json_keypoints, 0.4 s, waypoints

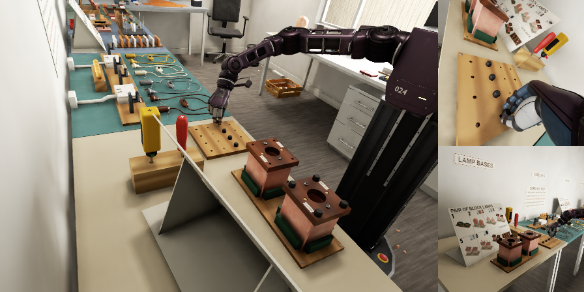R 508 -428 40, 0 0 -100, 86 50 0, 9, tips 12 27 105, 20 49 106, 5 49 105, -8 34 52, -17 33 47. Base. Camera 1048 235 519, -53 -63 -57, -81 58 10
{"arm": {"points": [508.5, -427.9, 160.2, 495.8, -435.0, 40.2, 520.8, -420.5, 40.2], "thumb": [12.4, 27.3, 104.9], "index": [20.5, 48.5, 105.8], "middle": [5.3, 49.0, 105.3], "ring": [-8.0, 33.5, 52.0], "little": [-17.2, 33.3, 46.8]}, "base": [0.0, 0.0, 0.000]}

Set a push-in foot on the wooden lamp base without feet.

{"arm": {"points": [511.1, -395.7, 233.4, 502.3, -400.4, 113.4, 519.6, -390.4, 113.4], "thumb": [13.8, 37.6, 101.7], "index": [19.0, 42.1, 103.6], "middle": [5.1, 45.3, 103.5], "ring": [-8.0, 33.5, 50.4], "little": [-17.0, 33.6, 45.4]}}
